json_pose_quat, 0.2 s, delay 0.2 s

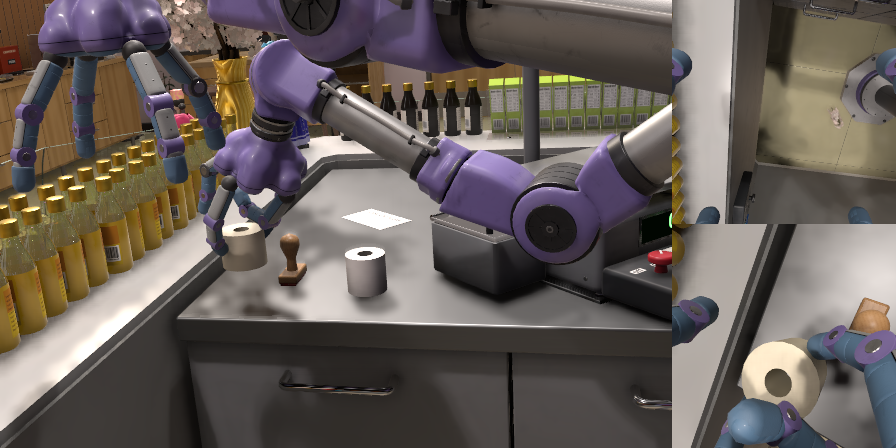R 801 -344 99, 43 -11 -90, -86 23 -44, 40, tips 0 -85 179, 41 0 182, 0 -26 113, -41 0 182. L 736 -37 292, 0 0 -100, -44 -90 0, 195, tips 0 110 179, 110 0 179, 0 -110 179, -110 0 179. Camera 164 636 451, 42 -86 -29, -91 -42 -8
{"right": {"position": [0.801, -0.344, 0.099], "rotation": [0.139, -0.592, 0.773, -0.181], "gripper": 0.040, "thumb": [0.000, -0.085, 0.179], "index": [0.041, 0.000, 0.182], "middle": [0.000, -0.026, 0.113], "ring": [-0.041, 0.000, 0.182]}, "left": {"position": [0.736, -0.037, 0.292], "rotation": [0.000, -0.974, 0.224, 0.000], "gripper": 0.195, "thumb": [0.000, 0.110, 0.179], "index": [0.110, 0.000, 0.179], "middle": [0.000, -0.110, 0.179], "ring": [-0.110, 0.000, 0.179]}}

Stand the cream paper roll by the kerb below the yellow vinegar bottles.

{"right": {"position": [0.851, -0.430, 0.089], "rotation": [0.142, -0.591, 0.772, -0.186], "index": [0.027, 0.000, 0.178], "middle": [0.000, -0.025, 0.114], "ring": [-0.028, 0.000, 0.178]}, "left": {"position": [0.736, -0.037, 0.293]}}
